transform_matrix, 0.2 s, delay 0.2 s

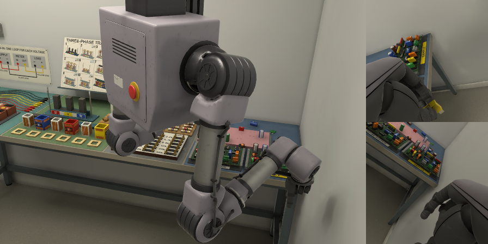R 369 -214 157, 1 0 -100, 82 58 1, 23, tips 15 20 124, 23 73 126, 5 43 74, -11 40 66, -27 38 59. L 377 225 138, -14 -4 -99, -91 40 11, 0, tips 15 -38 123, 21 -54 125, 5 -53 125, -12 -43 56, -28 -40 51. Base. Camera -455 -755 844, 53 73 -42, 82 -57 3
right matrix: -0.579 0.816 0.010 0.369 0.816 0.579 0.001 -0.214 -0.005 0.009 -1.000 0.157; gripper: 0.023; thumb: 0.015 0.020 0.124; index: 0.023 0.073 0.126; middle: 0.005 0.043 0.074; ring: -0.011 0.040 0.066; little: -0.027 0.038 0.059
left matrix: -0.391 -0.909 -0.140 0.377 -0.915 0.400 -0.042 0.225 0.094 0.112 -0.989 0.138; gripper: 0.000; thumb: 0.015 -0.038 0.123; index: 0.021 -0.054 0.125; middle: 0.005 -0.053 0.125; ring: -0.012 -0.043 0.056; little: -0.028 -0.040 0.051
base: 0.000 0.000 0.000

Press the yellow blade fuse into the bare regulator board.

right matrix: -0.579 0.816 0.010 0.369 0.816 0.579 0.002 -0.214 -0.004 0.009 -1.000 0.158; middle: 0.005 0.044 0.074; little: -0.027 0.038 0.060
left matrix: -0.116 -0.955 -0.272 0.383 -0.983 0.150 -0.106 0.236 0.142 0.255 -0.956 0.119; thumb: 0.021 -0.076 0.102; index: 0.019 -0.030 0.112; middle: 0.005 -0.034 0.112
